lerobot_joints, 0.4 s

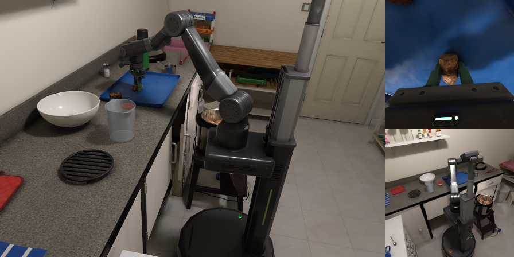R joints 27 53 59 0 68 -64, 596 -341 1005, 0 0 -100, 61 -79 0, 37. Torso joints 530. Base. Camera 154 1137 1640, 7 -86 -50, -99 -11 6
{"j1.pos": 26.6, "j2.pos": 53.1, "j3.pos": 58.5, "j4.pos": 0.1, "j5.pos": 68.4, "j6.pos": -64.4, "grip.pos": 33, "t1.pos": 530.4, "forward.pos": 0.0, "left.pos": 0.0, "turn_left.pos": 0.0}

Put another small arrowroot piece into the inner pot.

{"j1.pos": 26.6, "j2.pos": 53.1, "j3.pos": 58.5, "j4.pos": 0.1, "j5.pos": 68.6, "j6.pos": -64.5, "grip.pos": 30, "t1.pos": 530.4, "forward.pos": 0.0, "left.pos": 0.0, "turn_left.pos": 0.0}
